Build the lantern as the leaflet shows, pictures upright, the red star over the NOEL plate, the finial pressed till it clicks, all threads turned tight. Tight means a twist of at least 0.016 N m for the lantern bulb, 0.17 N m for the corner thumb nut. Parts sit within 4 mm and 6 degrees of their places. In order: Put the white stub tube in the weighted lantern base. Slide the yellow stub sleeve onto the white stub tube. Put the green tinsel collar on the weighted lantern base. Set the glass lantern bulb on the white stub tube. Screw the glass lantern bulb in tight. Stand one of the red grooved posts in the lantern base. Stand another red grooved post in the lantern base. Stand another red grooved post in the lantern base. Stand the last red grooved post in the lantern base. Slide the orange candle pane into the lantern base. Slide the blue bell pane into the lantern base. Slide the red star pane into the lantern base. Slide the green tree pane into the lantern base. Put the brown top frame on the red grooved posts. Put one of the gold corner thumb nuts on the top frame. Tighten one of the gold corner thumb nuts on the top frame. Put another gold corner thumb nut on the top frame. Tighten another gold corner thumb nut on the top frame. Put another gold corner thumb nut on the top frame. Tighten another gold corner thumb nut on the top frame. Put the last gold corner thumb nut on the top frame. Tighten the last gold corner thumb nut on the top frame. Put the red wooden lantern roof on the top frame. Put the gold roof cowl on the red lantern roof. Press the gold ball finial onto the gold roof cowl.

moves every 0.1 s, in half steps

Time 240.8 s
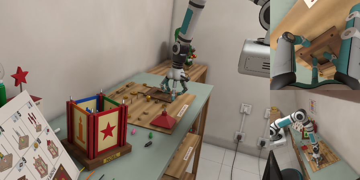C520 R561620583494600503410493543051t500466634i612464630m520527634r480527634l388463630e587462551

hold
R499498497
hold
hold
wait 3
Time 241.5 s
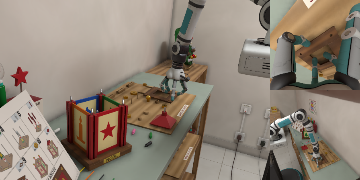C520 R561620583494600503410493543051t500466634i612464630m520527634r480527634l388463630e587462550

R501512498
R499528497
R498532499
R500528500
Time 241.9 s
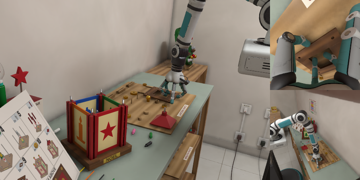C520 R560624583494600503410493543051t500466634i612464630m520527634r480527634l388463630e585466552

R500516500
hold
R500500500
Rt500499502
Rt500501500m499499498r501499498
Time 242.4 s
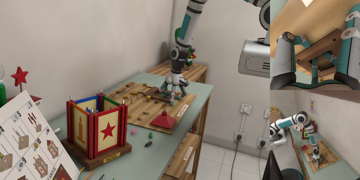C520 R560626583494600503410494543051t500467633i612464630m520527634r480527634l388463630e585468553

Rt500505499m497496498r504496498
Rt500508500m495493499r505493499
hold
Rt500502498i500500499m498498497r502497497l500501500
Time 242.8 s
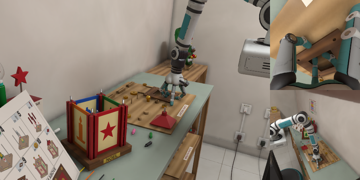C520 R560626583494600503410494543042t500471634i612464630m517524634r483524634l388463630e585468553

Rt500508493i498500502m495493493r505493493l503501502
R500500500500500500500t500514489i495501504m492489489r508488489l505502505
Ri494502505m493489492l506502505
R501496498t500515491i493502506m493487493r508487492l507502505
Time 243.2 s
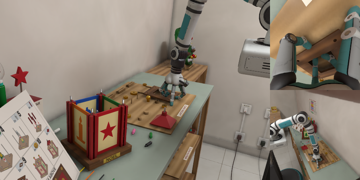C520 R560626583495600503410494543039t500472631i608465634m515523630r485523630l392465634e585468552

R502486497m494488494r507487493l507502506
R504474498i494502505r506488494
R504470498t500516490i495502504m495488494r506488493l506502504
R504472498l505502503
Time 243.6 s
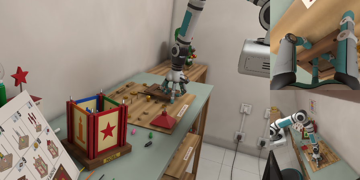C520 R561623582494600503410494543038t500472632i602467639m514522631r486522631l399467639e586465551

R501480498
Rr505487493l505502503
Rl505502503
hold
